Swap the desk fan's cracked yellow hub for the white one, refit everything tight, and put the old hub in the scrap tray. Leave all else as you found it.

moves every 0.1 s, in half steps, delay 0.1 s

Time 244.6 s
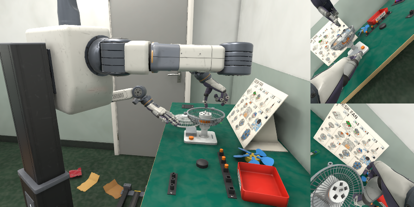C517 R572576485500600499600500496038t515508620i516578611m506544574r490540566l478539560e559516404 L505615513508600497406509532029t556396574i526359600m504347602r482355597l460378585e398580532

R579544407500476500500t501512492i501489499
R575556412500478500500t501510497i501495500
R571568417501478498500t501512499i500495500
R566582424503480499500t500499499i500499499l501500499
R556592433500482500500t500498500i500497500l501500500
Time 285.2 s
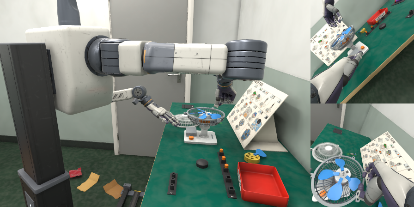C517 R577578482485599505551504586009t518530607i518564608m506543573r490541563l478540557e554515378 L505615513508600497406509532029t556396574i526359600m504347602r482355597l460378585e398580531

R565522432499434491500r500500502l501500501
R567526428500432489500l501500501
R568532425502428488500r500499501
R571540422504424489500r500499501
R574550420504422489500
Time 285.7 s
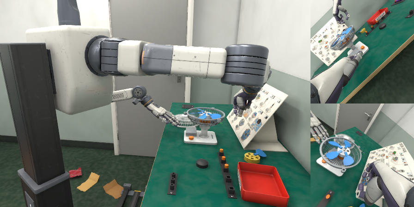C517 R593584465492600498500502600009t518530607i518565608m506543574r490541566l479539559e554519378 L505615513508600497406509532029t556396574i526359600m504347602r482355597l460378585e398580531

R570564425504428489500
R560580435505438491500
R542592454504456495500
R522598476501476496500
R507588492
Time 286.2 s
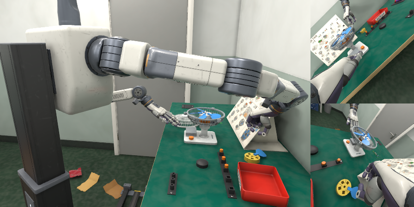C517 R606601450499600500453499588009t518530607i518565608m506543574r490540566l479539559e556530392 L505615513508600497406509532029t556396574i526359600m504347602r482355597l460378585e398580531

R501570498
R500542500
hold
hold
hold
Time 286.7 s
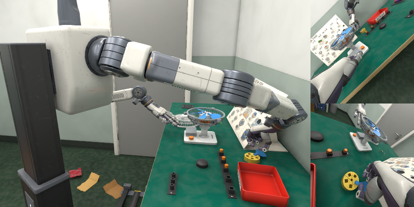C517 R607613450500600500451500587009t518530607i518565608m506543574r490540566l479539559e556535396 L505615513508600497406509532029t556396574i526359600m504347602r482355597l460378585e398580531

R501500498
hold
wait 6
R499510502500498500500
R501520503500496500500
R501530503
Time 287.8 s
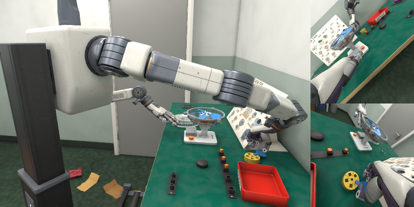C517 R607614450500600500451500587009t518530607i518565608m506543574r490540566l479539559e556536396 L505615513508600497406509532029t556396574i526359600m504347602r482355597l460378585e398580531

R502532501
R500526500500498500500
R500520500
hold
hold
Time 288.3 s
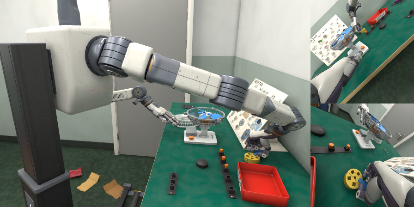C517 R607620450500600500449500586009t518530607i518565608m506543574r490540566l479539559e555540403 L505615513508600497406509532029t556396574i526359600m504347602r482355597l460378585e398580531

hold
Rt500505500i501495500
R500500500
Ri501495500
Ri500495500
Ri500495500
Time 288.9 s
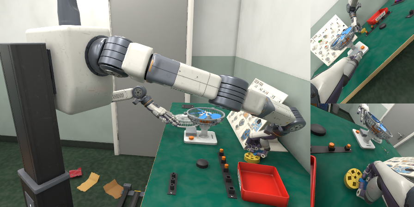C517 R607620450500600500449500586003t518534607i519560608m506543574r490540566l479539559e555540403 L505615513508600497406509532029t556396574i526359600m504347602r482355597l460378585e398580531

Rt500497500i500497500
Rt500500498i500498498r500500499
Rt500503497i500497497m500500498r500500497l500500498
R500500500t500503498m500500497
R500492500t501504499i501496499m500500497r500500497l500500497e502488494
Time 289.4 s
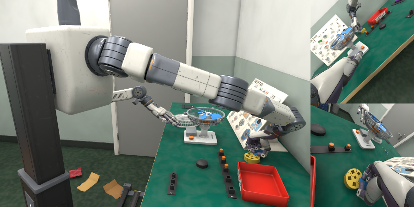C517 R607620450500600500449500586002t518533606i519557607m506543574r490540565l479539559e555540403 L505615513508600497406509532029t556396574i526359600m504347602r482355597l460378585e398580531

R500484500i501495498m500500497r500500497e504482489
R500474500t500505498i501494498m500500497l501501498
R500468500t500506497i501493497m500500497r500500497l501501498
R500454500t500507496m500500497l501501498
R500436500t501508496i502492496m500500497r500501497l500500498
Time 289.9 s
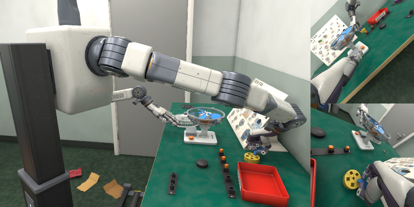C517 R607615450500600500449500586001t518534607i519556608m506543568r490540560l479540555e556536398 L505615513508600497406509532029t556396574i526359600m504347602r482355597l460378585e398580532

R497412503
R491394512m500500497r500501498l500500498
R476392530499502502500e502446460
R460402551499502504500e501452473
R444420571498502506500m500501499r500501499l500501499e503462491
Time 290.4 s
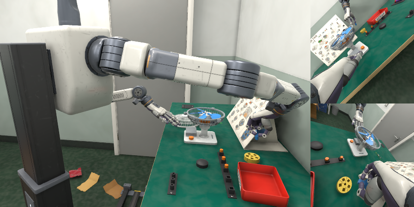C517 R604594453500600500450500587001t518534607i520556608m506544564r490541558l479540552e556524389 L505615513508600497406509532029t556396574i526359600m504347602r482355597l460378585e398580531

R438434584498504506500
R430448592498504506500
R427458595498504506500m500501499r499501499
R425468596498502506500
R426472599498504506500e506490541
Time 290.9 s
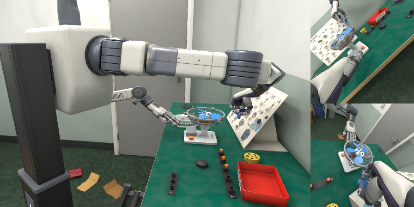C517 R589580473495600498452500588001t518534607i520556608m506545563r490542556l478541551e558520392 L505615513508600497406509532029t556396574i526359600m504347602r482355597l460378585e398580531

R423484600498504506500e507490550
R426492599498504506500e507492558
R429504591
R440514578499502504500
R458526551
